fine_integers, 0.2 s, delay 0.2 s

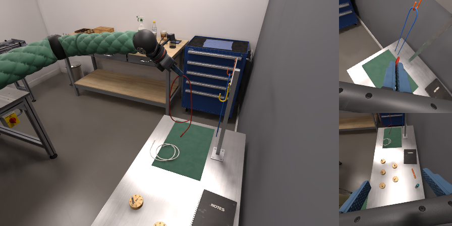R 802 33 612, -5 74 -67, 98 15 9, 110. L 654 857 450, 53 47 -70, 67 -74 1, 4. Camera 885 104 816, -28 75 -60, 94 35 1
80188,3346,61204,-15603,-18981,-7860,11000,65417,85718,44975,-24944,-9636,-10407,404

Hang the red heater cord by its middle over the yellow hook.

80171,3345,61225,-15593,-18981,-7885,11000,72469,80241,47162,-24396,-10446,-10093,11
